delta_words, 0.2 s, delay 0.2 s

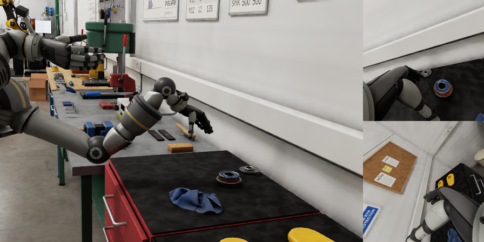R -214 41 967, 82 -14 56, 57 32 -76, 81, tips 13 -10 103, 18 89 104, 3 90 105, -11 90 102, -24 88 86. L 81 341 1323, 28 93 -22, -72 6 -69, 81, tips 13 11 103, 18 -89 104, 3 -90 105, -11 -90 102, -23 -87 86. Camera 525, 1 22 98, 100 -4 0

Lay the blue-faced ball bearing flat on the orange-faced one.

done
